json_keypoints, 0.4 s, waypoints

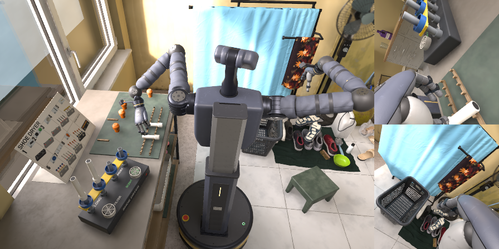R 411 -460 261, 0 0 -100, 100 0 0, 96, tips 15 -12 123, 21 106 124, 4 106 125, -13 107 122, -28 104 102. L 113 431 95, -2 -36 -93, 100 4 -4, 34, tips 15 -22 124, 24 -71 125, 6 -72 126, -10 -40 66, -21 -39 60. Base. Camera -861 75 1113, 71 9 -70, 11 -99 -1
{"right": {"points": [411.2, -459.8, 380.7, 353.2, -459.7, 260.7, 469.2, -459.8, 260.7], "thumb": [14.9, -12.0, 123.1], "index": [21.1, 105.6, 124.2], "middle": [3.9, 106.3, 125.3], "ring": [-12.6, 106.7, 121.6], "little": [-28.2, 104.4, 102.2]}, "left": {"points": [115.3, 473.9, 207.4, 139.8, 432.2, 94.3, 85.9, 429.8, 96.4], "thumb": [15.1, -22.4, 124.3], "index": [23.8, -71.1, 125.5], "middle": [5.9, -71.6, 125.6], "ring": [-10.0, -40.0, 66.0], "little": [-21.3, -38.9, 59.8]}, "base": [0.0, 0.0, 0.000]}

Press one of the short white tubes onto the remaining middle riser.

{"right": {"points": [411.0, -459.4, 380.9, 353.1, -459.4, 260.9, 469.1, -459.4, 260.9]}, "left": {"points": [127.8, 473.7, 175.3, 154.8, 425.2, 65.5, 100.8, 425.1, 65.6], "thumb": [15.0, -22.4, 124.3], "index": [24.1, -71.8, 125.6], "middle": [5.9, -71.8, 125.6], "ring": [-10.1, -40.1, 65.9], "little": [-21.4, -39.3, 59.4]}, "base": [0.2, 0.0, 0.000]}
